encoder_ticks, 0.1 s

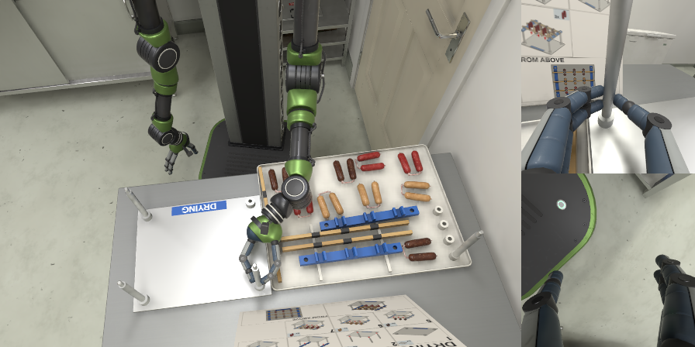R joints 38 -4 28 -1 -54 -1, 146 -272 412, 14 -10 -99, 81 -57 17, 126, tips 0 -75 146, 12 74 147, -12 74 147. L joints 3 6 78 81 -44 12, 707 174 848, 97 0 -26, 0 -100 0, 11, tips 0 15 145, 12 -13 146, -12 -13 146. Torso joints 607. Base. Camera 959 276 1820, -49 -13 -87, -15 99 -6
2476,2002,2366,2032,1433,2032,126,0,-75,146,12,74,147,-12,74,147,2085,2112,2936,2964,1548,2187,11,0,15,145,12,-13,146,-12,-13,146,607,0,0,2048

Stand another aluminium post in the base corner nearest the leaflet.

2476,2002,2366,2032,1433,2032,126,0,-75,146,12,74,147,-12,74,147,2085,2112,2936,2965,1548,2186,11,0,16,145,12,-14,146,-12,-14,146,607,0,0,2048
